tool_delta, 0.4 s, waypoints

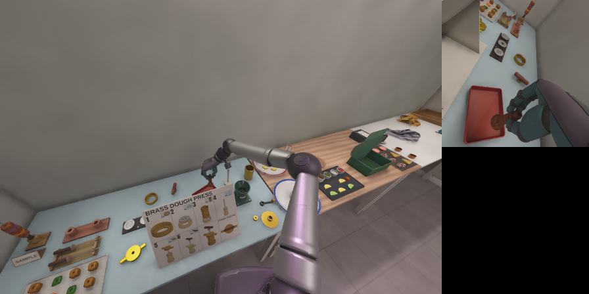R -63 674 547, 0 100 0, -99 0 -14, 9, tips 14 32 124, 24 55 125, 6 58 125, -10 43 56, -22 42 51. Base. Camera 825, 0 64 77, 100 0 0

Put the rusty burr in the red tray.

R497510522499499494491t502523492i497489495m500490495r500500500l500500500 B500500500
